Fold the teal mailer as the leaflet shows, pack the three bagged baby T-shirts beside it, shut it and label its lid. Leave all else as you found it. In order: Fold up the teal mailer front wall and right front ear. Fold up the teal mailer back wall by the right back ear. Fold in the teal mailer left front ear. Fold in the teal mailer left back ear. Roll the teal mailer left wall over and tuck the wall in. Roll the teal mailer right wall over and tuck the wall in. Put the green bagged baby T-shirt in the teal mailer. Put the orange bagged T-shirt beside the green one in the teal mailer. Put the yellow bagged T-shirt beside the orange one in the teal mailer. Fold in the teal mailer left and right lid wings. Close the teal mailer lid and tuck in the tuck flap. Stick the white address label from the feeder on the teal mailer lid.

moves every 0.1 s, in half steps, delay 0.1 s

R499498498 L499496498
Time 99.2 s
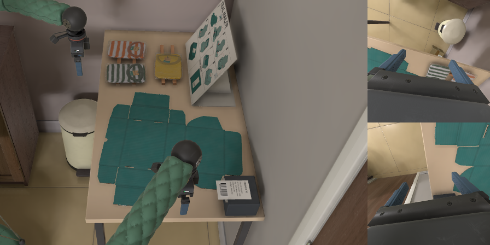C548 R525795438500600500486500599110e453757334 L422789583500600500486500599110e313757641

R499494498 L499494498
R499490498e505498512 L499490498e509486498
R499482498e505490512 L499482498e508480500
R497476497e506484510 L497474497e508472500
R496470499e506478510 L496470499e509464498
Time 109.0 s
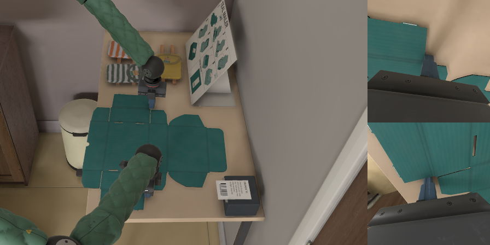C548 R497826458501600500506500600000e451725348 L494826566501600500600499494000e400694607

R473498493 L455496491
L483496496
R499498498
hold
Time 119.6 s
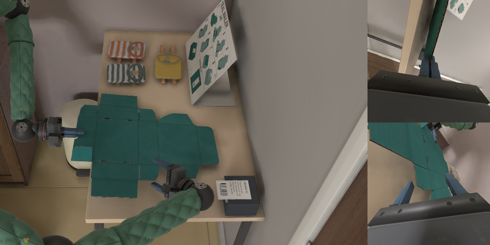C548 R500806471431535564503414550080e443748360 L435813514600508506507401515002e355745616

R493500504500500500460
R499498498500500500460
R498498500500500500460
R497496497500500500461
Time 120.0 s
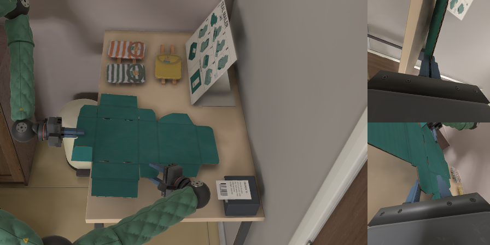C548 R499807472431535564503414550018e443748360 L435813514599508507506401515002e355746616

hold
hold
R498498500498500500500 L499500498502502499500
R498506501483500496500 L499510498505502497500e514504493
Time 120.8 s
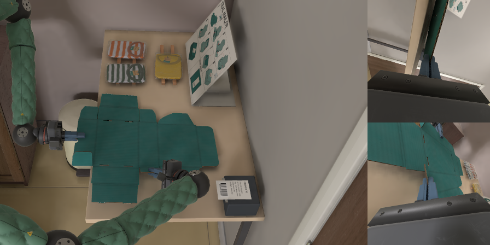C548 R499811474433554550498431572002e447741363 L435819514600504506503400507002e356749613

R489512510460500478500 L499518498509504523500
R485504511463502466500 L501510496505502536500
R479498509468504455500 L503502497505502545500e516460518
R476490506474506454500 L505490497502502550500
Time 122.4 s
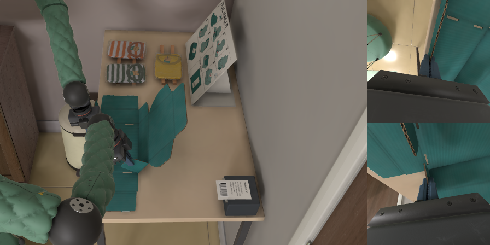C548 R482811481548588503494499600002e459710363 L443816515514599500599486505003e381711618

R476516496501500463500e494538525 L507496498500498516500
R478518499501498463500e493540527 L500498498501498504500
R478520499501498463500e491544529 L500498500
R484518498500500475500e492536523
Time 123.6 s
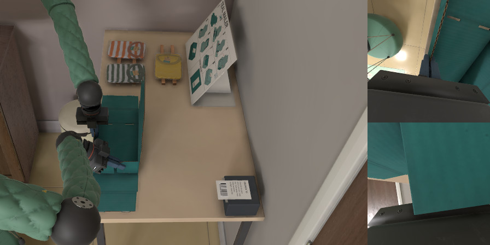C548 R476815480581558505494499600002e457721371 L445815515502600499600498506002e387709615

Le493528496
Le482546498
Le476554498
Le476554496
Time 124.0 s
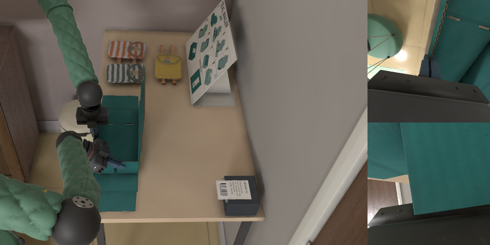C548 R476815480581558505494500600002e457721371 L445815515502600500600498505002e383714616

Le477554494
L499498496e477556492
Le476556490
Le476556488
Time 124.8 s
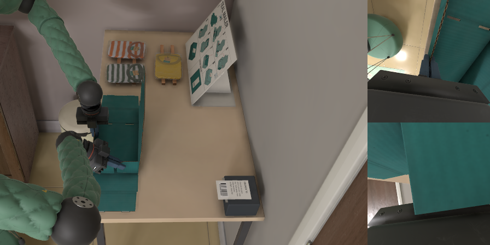C548 R476815480581558505494499600002e457721371 L445815515502600500600498505002e370736614

Le479556478
Le477558476
Le478556474
Le478556472
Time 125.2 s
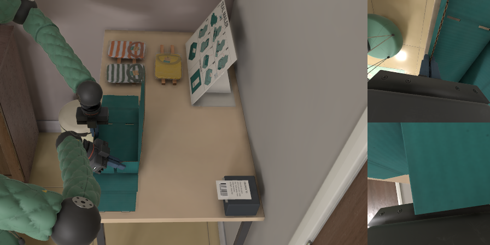C548 R476815480581558506494499600002e457721371 L445815515502600500600498505002e362749611

Le477558470
Le477558468
Le478556466
Le477556461
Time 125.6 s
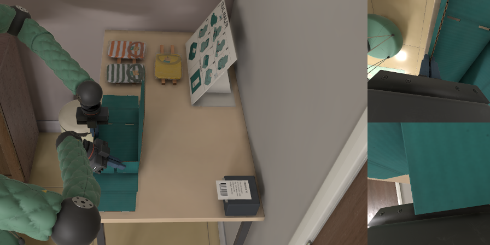C548 R476815480581558506493499600002e457721371 L445815515503600500600498505002e356760605

Le477556459
Le478558457
Le479560453
Le479556450
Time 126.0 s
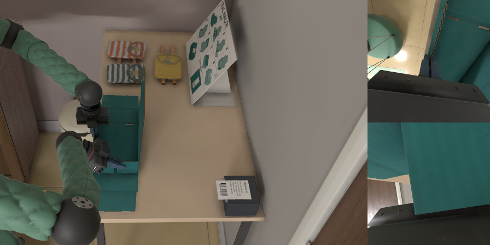C548 R476815480581558506493499600002e457721371 L445815515503600500600497505002e349772598

Le478556447
Le479554443
Le485546451
hold
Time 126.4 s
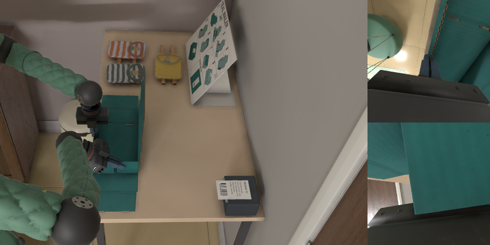C548 R476815480581558506493499600002e457721371 L445815515503600500600497505002e344782588

hold
hold
L499500496500498502522
hold
hold
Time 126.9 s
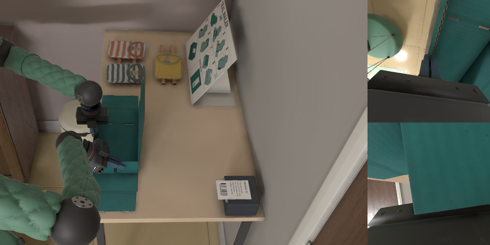C548 R476815480581558505494500600002e457721371 L445815515502600499600498506009e343783587

hold
L499474506
L495434519e521468530
L486422542502500500540e523424576
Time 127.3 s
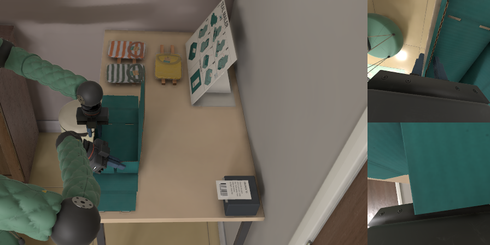C548 R476815480581558506493499600002e457721371 L445812515502600499600498506024e345780590

L471444567502502500540e498406598
L459474583500502502524e460426585
L453490589
L451498591
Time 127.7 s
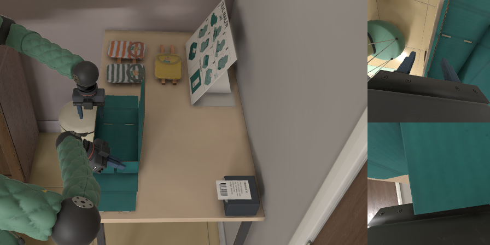C548 R476815480581558505494499600002e457721371 L438802531501600500600499505070e337763609

L451508591
L463530575500500502500
L476562554
L509564529
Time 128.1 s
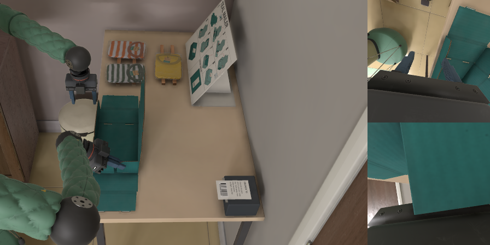C548 R476815480581558506494499600002e457721371 L430807549501600499600499505070e324753619

L551530509
L573504489
L567496471
L550496455
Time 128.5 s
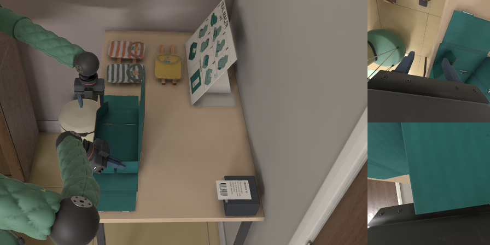C548 R476815480581558506494499600002e457721371 L438814551500600499600500505069e330758615

L534496445e552542455
L520496435500500500486
L500498434
L487498437500500498460
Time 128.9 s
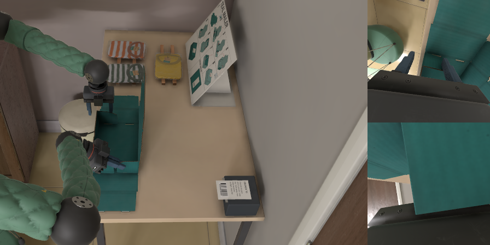C548 R476815480581558506494499600002e457721371 L447814538500600499600500506056e341767605

L478496447
L480496458500500500466
L491498471
L502500482
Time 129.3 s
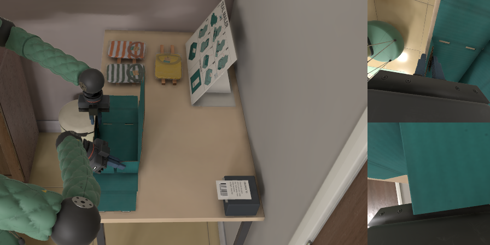C548 R475815481581558506493499600002e457721371 L443814528501600500600499506010e342770602

L508500483
L510500486
hold
L505500489500504502511
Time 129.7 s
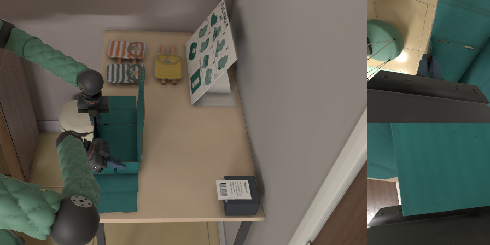C548 R476815480581558505495500600002e457721371 L444814528501600500600499507009e343770602

L505500489
hold
hold
hold
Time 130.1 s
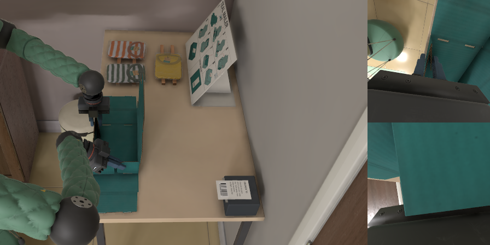C548 R476815480581558505494500600002e457721371 L445814526501600500600499506020e344771601

hold
L497474503
L500432510
L501426511
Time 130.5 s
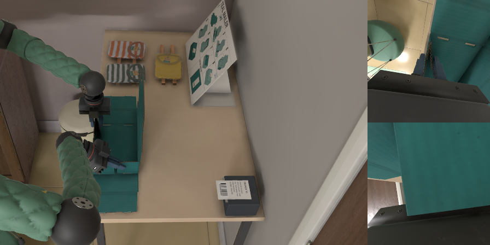C548 R476815480581558505494500600002e457721371 L445813526500600500600500505020e344770601

L501458504
hold
hold
hold
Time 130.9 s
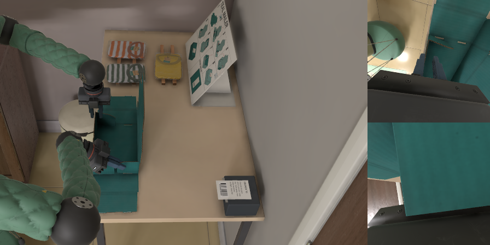C548 R476815480581558505494500600002e457721371 L445803528500600500600500505020e346767603

L513482524490482508500
L528470546482462516480e512490503
L534476556479454519500e517472516
L535488558476452521500e517468523
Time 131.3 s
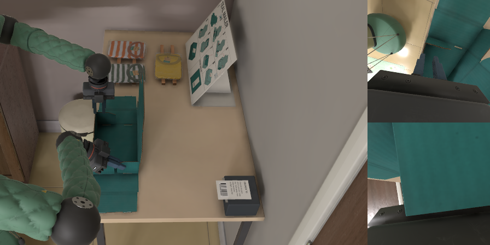C548 R476815480581558505494500600002e457721371 L449800534493599491597509522020e347764605

L537492561476450523500e512484511
L537490559476450521500e508504494
L536492556476450521500
L535494558476450521500
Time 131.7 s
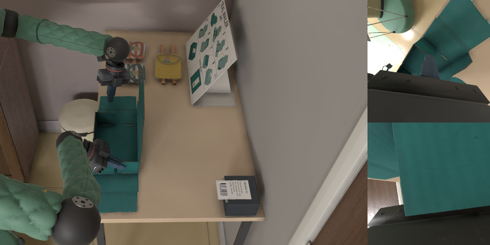C548 R476815480581558505494500600002e457721371 L458798548485594468579531552000e348762607

L538494557476450521500
L541498551476452521500
L549506543476450521500
L556512530476450521500
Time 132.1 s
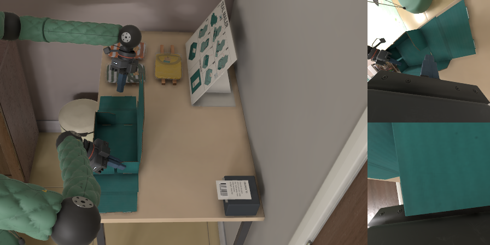C548 R476815480581558505494500600002e457721371 L467798560486583446549553569000e350765604

L562516517476450521500
L565522506476450521500
L563528495478454521500
L559534486481458518500
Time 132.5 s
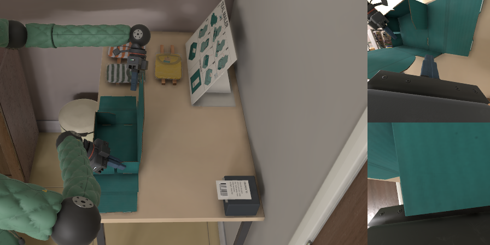C548 R476815480581558505494500600002e457721371 L480803564497570428512572569000e356771595

L544550465489474510500
L516560450
L482540456507498496500
L452512478517496490500
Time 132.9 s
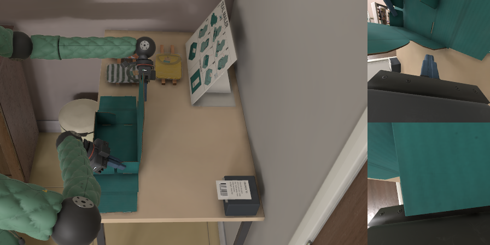C548 R476815480581558505494500600002e457721371 L488814556504565424497576564000e357777589

L442496484529492482500
L444496476538488479500
L452496461543488476500
L461496451543488476500
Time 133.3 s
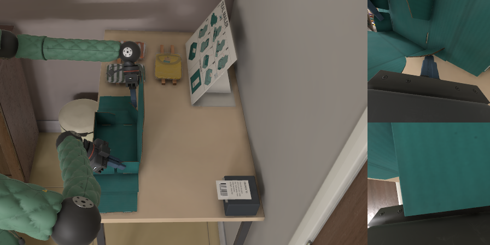C548 R476815480581558505494500600002e457721371 L476814552518579442500559581000e338777596

L473496442543488476500
L486496439543488476500
L500498440541488475500
L511498445539490477500
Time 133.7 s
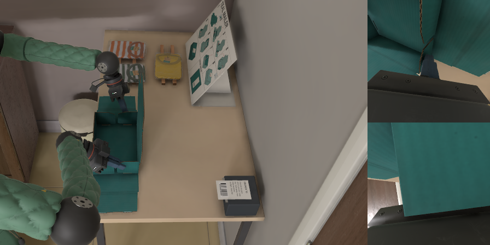C548 R476815480581558505494500600002e457721371 L471814541536588468501534594000e332778596

L522498454529492482500
L531498458519494488500
L539498468512498495500
L539500477504500499500
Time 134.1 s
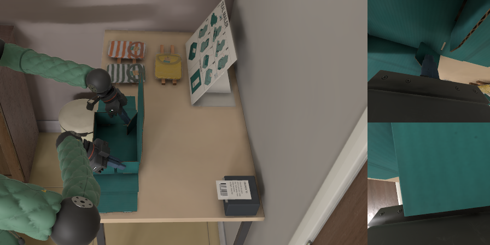C548 R476815480581558505494500600002e457721371 L476814531549587491498512599000e335784589

L524498487
hold
L500498498
hold
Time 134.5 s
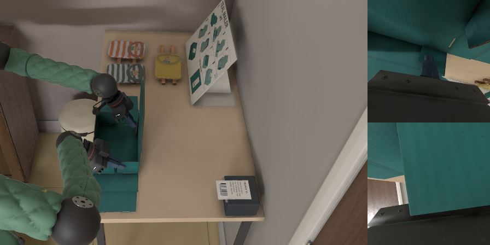C548 R476815480581558505494500600002e457721371 L481814528549587493498510599000e341785585

L498492501
L481458512498500501500
L461426523493502502500
L453428548480508505500
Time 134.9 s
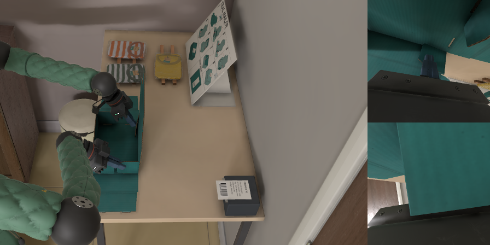C548 R476815480581558505494500600002e457721371 L479809530549587491498511599000e339782590

L456450571469514511500
L464470588464516514500
L470486596462514513500
L477494595462514511500e471472532
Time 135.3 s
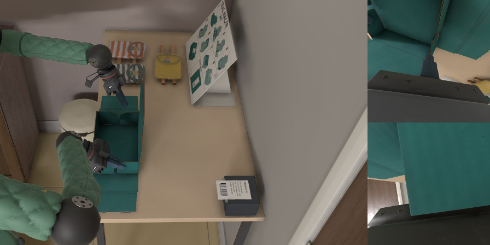C548 R476815480581558505494500600002e457721371 L470800546540586467505533594000e328772603

L482498599462514511500e485480521
L488504598462516511500e506488510
R497514497501500502500 L496508598462516513500
R497514495514500503500 L501510595464514514500
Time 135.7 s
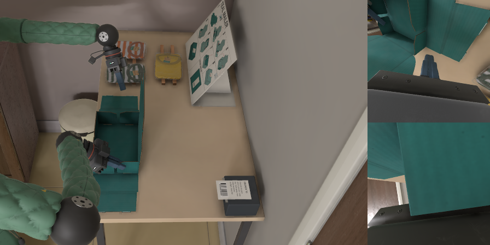C548 R476815480581558505494500600002e457721371 L467800568528575440511560580000e327768607

R497514489526498504500 L504510585467512510500
R497514487532498506500 L504512542480508505500
R497514487532500506500e483526453 L503518495493504502500
R496514491519502505500 L506528460
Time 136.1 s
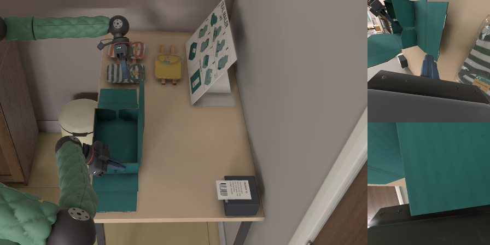C548 R476815479581557514493485599002e455723363 L468803582519563424512575565000e332768606

R495512495507500504500 L511538449
R496512501 L512546437
R496514507501498502500 L512550427
R497514512493496502500 L509544440
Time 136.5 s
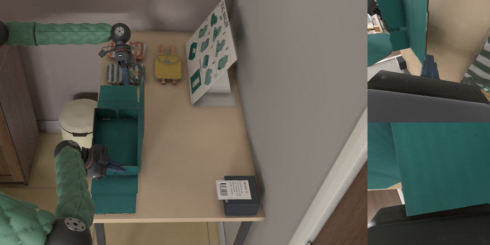C548 R476815477581557516495479598004e454724359 L469810576518563425512575565000e334772602

R497514512483496502500e508498541 L506524475500498500540
R497514520477494501500e511494556 L504516460500500500540
R497514522473494500500e510494558 L506508434502500500540
R498514518484492500500 L509502414502498500540
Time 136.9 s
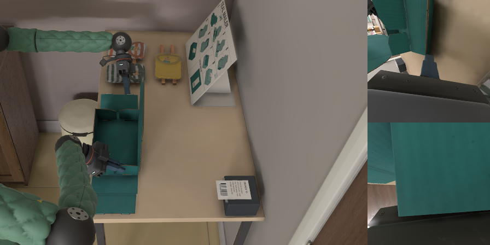C548 R475815478581558505497495600004e456722369 L471813567518562424513575564018e336775598

L509494412502498500540
R499514506498492501500 L507470428504500501527
L506452435502500500514
L503456439
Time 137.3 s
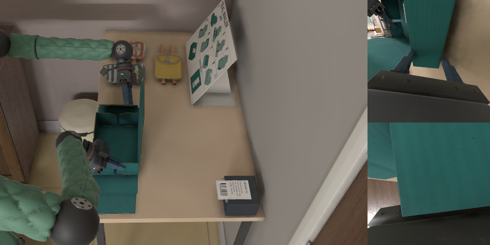C548 R476815479581558503497500600003e457722371 L473810551517563424512575565082e337778595

L503466439500500500500
L504476435504500501500
L503484439510498500490
L501502453525496500500
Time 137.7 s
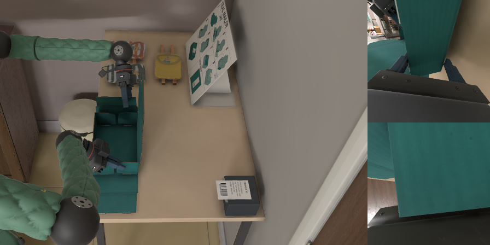C548 R475815480581558503496500600002e457722371 L474803539518565427511573568083e340779594

L497516468539492501490
L494528482549490502490
L493536488553490501490
L491542496553490501490
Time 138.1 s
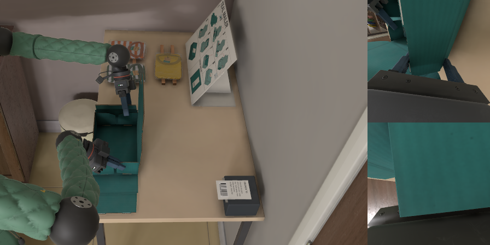C548 R475815480581558503496500600002e457722372 L475804534522586453504547588076e344774597

L488546499552490498490
L485550501551490494490
L484554500544490488490
L481558502535490484500
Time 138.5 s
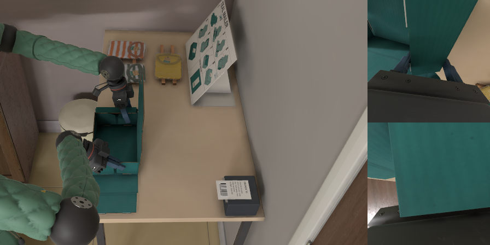C548 R475815480581558503496500600002e457722372 L475808536529595490497511599073e347772598

L479562503525490481500
L477562501517494480500
L476564496507494479500
L481550495498496485490
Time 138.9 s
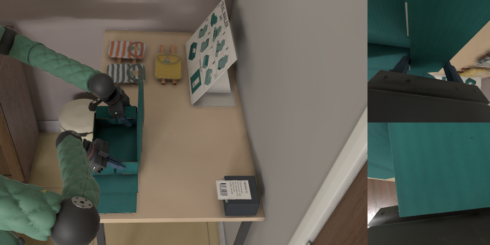C548 R475815480581558503496500600002e457722372 L474814540545587522488482598076e343776596

L491536496493498494490
L490532498492498500490
L490532498492500500500
L490532498486502499500
